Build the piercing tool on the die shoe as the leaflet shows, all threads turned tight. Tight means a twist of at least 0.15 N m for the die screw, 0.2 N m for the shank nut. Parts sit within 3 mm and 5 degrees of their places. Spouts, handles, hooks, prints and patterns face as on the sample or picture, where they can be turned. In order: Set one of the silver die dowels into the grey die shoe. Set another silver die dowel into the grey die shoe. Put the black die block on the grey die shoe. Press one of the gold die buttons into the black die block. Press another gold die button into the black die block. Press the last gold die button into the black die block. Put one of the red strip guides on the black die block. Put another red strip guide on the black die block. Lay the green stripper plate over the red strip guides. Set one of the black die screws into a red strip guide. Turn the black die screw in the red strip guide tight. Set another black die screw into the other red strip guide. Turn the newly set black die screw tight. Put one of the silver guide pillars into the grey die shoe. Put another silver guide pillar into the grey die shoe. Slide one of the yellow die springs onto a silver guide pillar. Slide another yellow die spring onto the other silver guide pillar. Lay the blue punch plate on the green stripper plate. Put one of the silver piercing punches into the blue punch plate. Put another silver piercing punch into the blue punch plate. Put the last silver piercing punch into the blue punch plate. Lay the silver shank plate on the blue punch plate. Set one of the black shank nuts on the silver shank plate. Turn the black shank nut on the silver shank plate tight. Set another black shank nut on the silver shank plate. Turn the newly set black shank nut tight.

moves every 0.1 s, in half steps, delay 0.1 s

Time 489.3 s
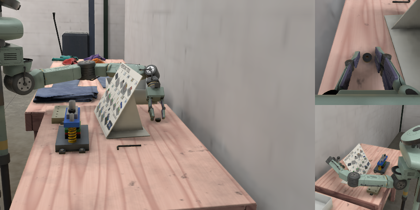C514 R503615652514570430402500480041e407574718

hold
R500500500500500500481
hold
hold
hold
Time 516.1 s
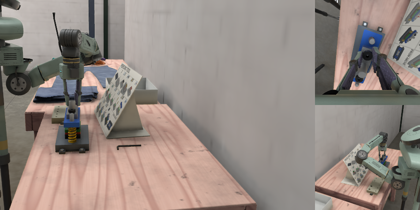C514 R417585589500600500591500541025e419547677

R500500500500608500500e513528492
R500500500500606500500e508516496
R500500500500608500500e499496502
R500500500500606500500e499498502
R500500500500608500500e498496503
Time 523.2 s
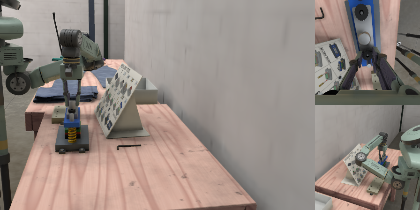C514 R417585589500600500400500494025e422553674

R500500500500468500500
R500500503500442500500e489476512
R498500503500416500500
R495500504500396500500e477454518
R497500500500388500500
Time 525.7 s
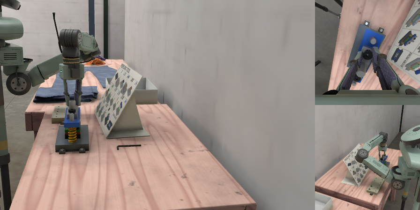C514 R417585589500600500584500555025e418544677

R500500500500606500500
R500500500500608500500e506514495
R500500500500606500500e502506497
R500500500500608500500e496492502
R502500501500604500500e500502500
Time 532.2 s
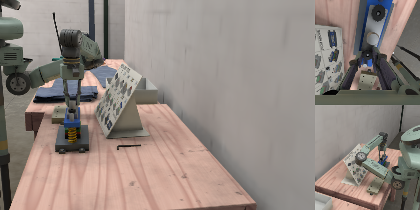C514 R417585589500600500408500460025e422552675

R500500497500544500500
R500500497499516502500
hold
hold
R500500497498496499510
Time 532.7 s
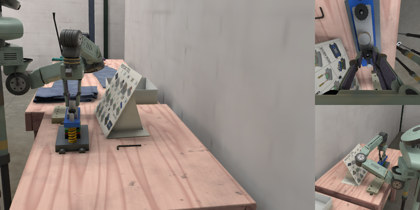C514 R417585589500600500400500494025e423556673

R500500497498488499506
R498500499500466500500
R498500503500442500500e490476510
R497500505500416500500e484464518
R498498503500398500500e480456518
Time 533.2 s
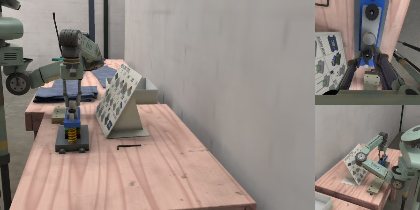C514 R417585589500600500407500464031e422553674

R497498500499390502500
R500500497500388500500e476454513
R501500498500386500500e487474505
R502498497500386500500e494488501
R507500497498384499500e503504500
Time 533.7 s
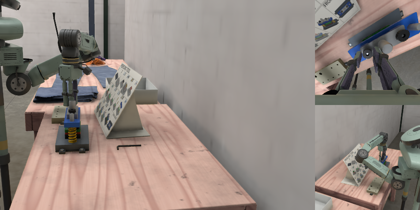C514 R416585589500600500478500402031e417543678

R504500501500384500500
R502500501500386500500e499498502
R502500501500386500500e502504501
R500500503500388500500e500502503
R502500504500386500500e500504503
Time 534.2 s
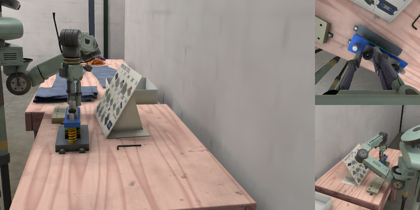C514 R417585589500600500572500430030e417543678

R502500501500386500500e500500500
R500500497500386500500e502502497
R498500496500384500500e502500494
R498500496500390500500e499498494
R500500497500402500500e501502496
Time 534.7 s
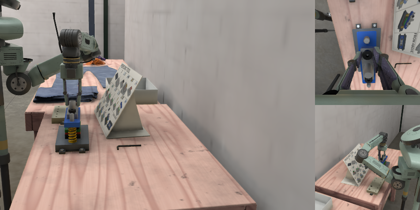C514 R417585589500600500597500525031e417543678

R500500497500422500500e505506496
R498500499500454500500
R500500500
hold
R500500500500500500487
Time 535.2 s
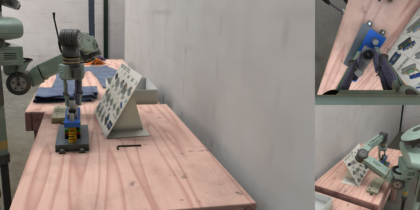C514 R417585589500600500575500566031e418543677

hold
hold
hold
hold
hold
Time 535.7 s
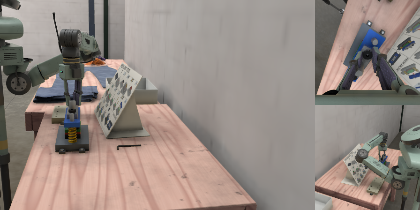C514 R417585589500600500575499566025e418543677

hold
R498500499500500500490
hold
hold
hold
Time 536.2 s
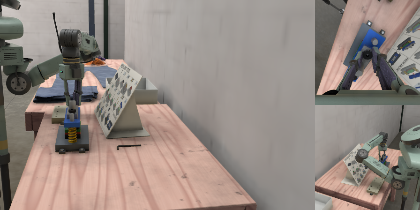C514 R417585589501600500575499566025e418543677

hold
R498500499500528500500
R498500499500558500500
R498500499500588500500
R498500499500602500500e519542487
R498500499500586500500
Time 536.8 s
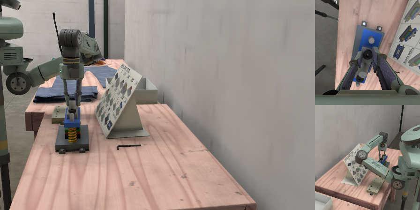C514 R417585589501600500593499537025e420548676

R500500500500556500500
R500500500500542500500e499498502
R500500500500540500500e492482504
R500500500500538500500
R500500500500538500500e501504498
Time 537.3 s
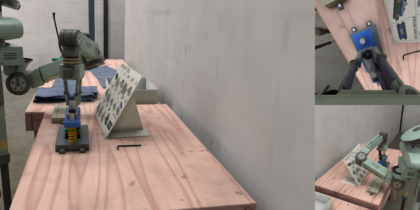C514 R417585589501600500598499482025e421551675

R500500500500538500500
R500500500500536500500e498496499
R500500500500538500500e494484505
R501500498500538500500
R501500498500538500500
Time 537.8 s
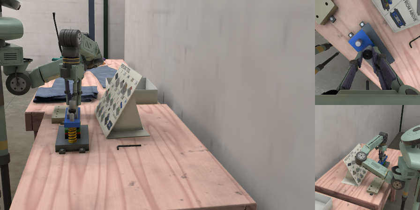C514 R417585589501600500587499450025e421551675

R501500498500542500500e505512493
R501500498500568500500e497494500
R501500498500590500500e500500500
R501500498500582500500e497494500
R501500498500558500500e495488504
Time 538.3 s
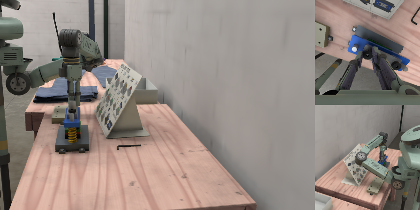C514 R417585589500600500557499418025e421552675

R501500498500540500500
R501500498500538500500
R501500498500538500500e505510493
R501500498500542500500e501502496
R501500498500568500500e498494499
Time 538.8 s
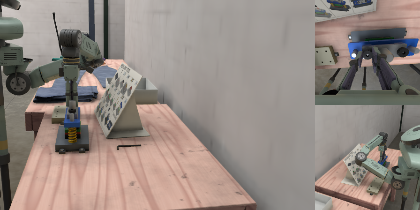C514 R417585589500600499512499401025e422552675

R501500498500596500500e501500496
R502500497500612500500e500498497
R502500497500608500500e498496499
R501500496500586500500e494486501
R501500496500560500500
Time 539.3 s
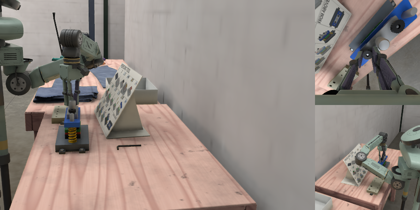C514 R417585589499600500435500424025e421551675

R501500496498542499500
R501500496498538499500e506512495
R501500496498538499500
R501500496498540499500
R501500496500552500500e507518490
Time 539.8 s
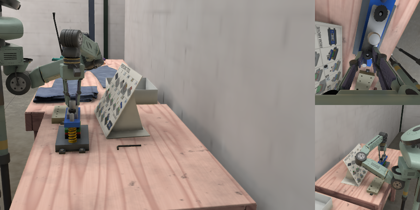C514 R417585589500600500411500455025e422553675

R501500496500560500500
R501500496498544499500
R500500497498518499500
R500500500500490500500
hold
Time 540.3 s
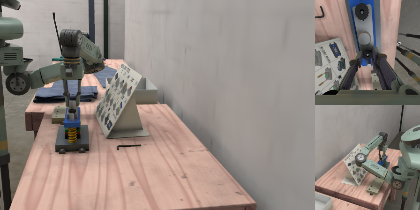C514 R417585589500600501400500493025e423557673

hold
hold
hold
R498500499500496500510
R498500499500490500506
R497500500500474500500
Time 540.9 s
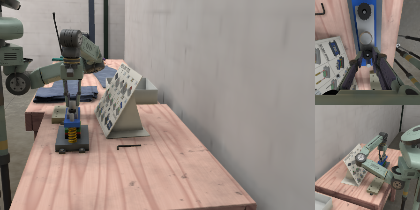C514 R417585589500600501401500487026e423556673

R498500503500454500500e491480516
R498500503500430500500
R498500503500416500500e484466518
R497500500500410500500
R498500499498408499500e482462514
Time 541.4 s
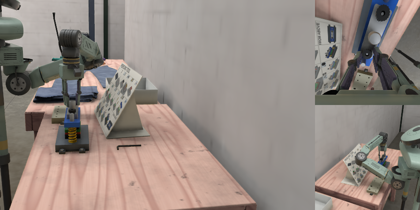C514 R416585590500600500418500443031e421551676

R500498497498408499500
R501498498500410500500
R504500498499418502500e494492501
R504500498500436500500
R503500500500462500500
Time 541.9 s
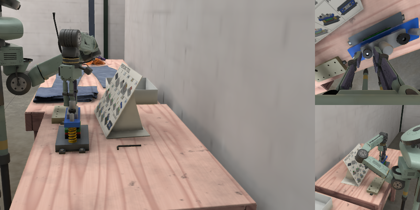C514 R416585589500600500477500403031e417544678

hold
hold
R500500500500500500487
hold
R500500500
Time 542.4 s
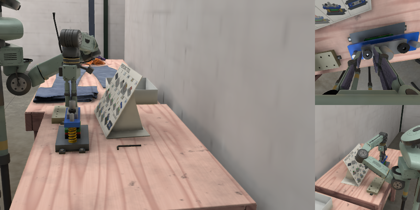C514 R417585589500600500500500400030e417543678

hold
hold
hold
R500500500500500500490
hold
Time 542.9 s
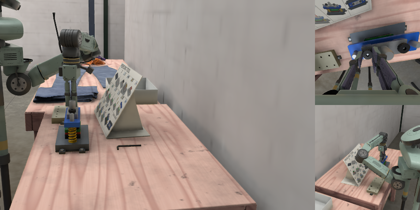C514 R416585589500600500500500400025e417543678

hold
hold
hold
hold
R500500500500524500500
R500500500500550500500
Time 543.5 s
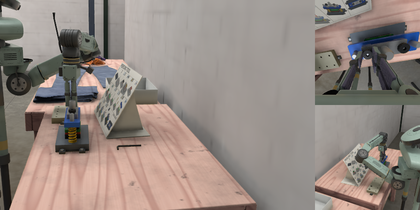C514 R416585589500600500500500400025e417543678

R501500498500576500500e519534491
R500500500500476500500e493486503
hold
hold
hold
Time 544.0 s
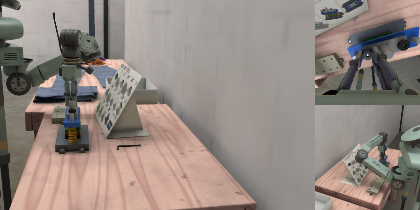C514 R417585589500600500493500400025e418544677

hold
R500500500500512500500
R500500500500524500500
R500500500500528500500
R500500500500524500500
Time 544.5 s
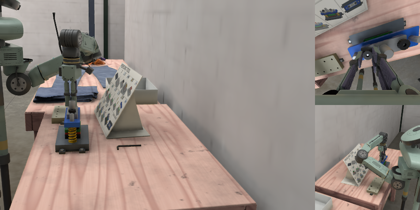C514 R417585589500600500486500401025e418545677

R500500500500516500500
hold
hold
R500500500500502500510
R500500500500502500506
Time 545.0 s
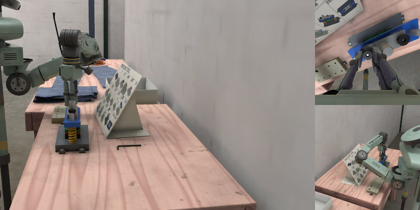C514 R417585589500600500476500403024e419547677

hold
hold
R500498500
R498492499
R498480499e494486498
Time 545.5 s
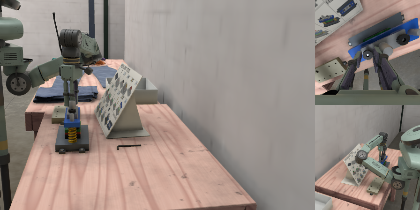C514 R417585589500600500475500403031e419547677

R500462500e491478496
R500446503500500500519e487472494
R495438507e486472495
R492444514e486476502
R484458530e486482520
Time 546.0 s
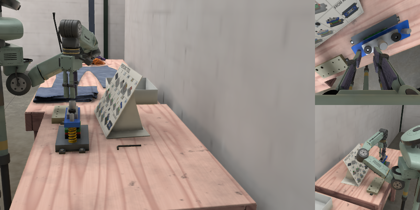C514 R416574590500600500475500403035e417542676

R476474547e488492538
R466488564e485502558
R461498575e483508569
R462506574e484514567
R467510560e488516555
